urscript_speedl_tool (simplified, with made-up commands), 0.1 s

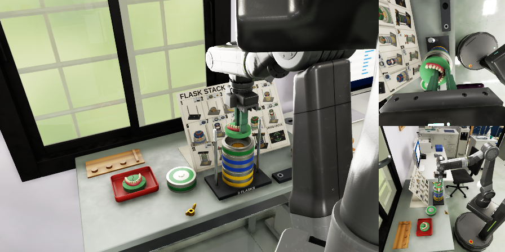R 129 453 814, 0 100 0, 38 0 -93, 17. Camera 684, -3 48 88, 100 7 0

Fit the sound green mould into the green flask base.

speedl(in_tool([0.001, 0.001, 0.004, -0.02, 0.00, 0.03]), a=5)
rq_move(226)
